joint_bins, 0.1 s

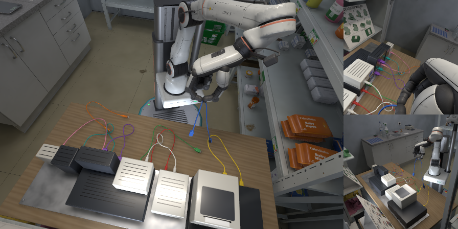R joints -12 5 70 -100 147 59, 535 -56 357, 24 -9 -97, -41 -91 -2, 0, tips 24 56 155, 27 75 157, 9 64 89, -15 61 79, -32 59 72. Torso joints 343. Base. Camera 866 -269 810, -54 18 -82, 23 97 5

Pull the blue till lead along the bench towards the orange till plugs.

128 128 128 128 128 128 0 128 128 128 128 128 128 128 128 128 128 128 128 128 128 128 128 128 128 128
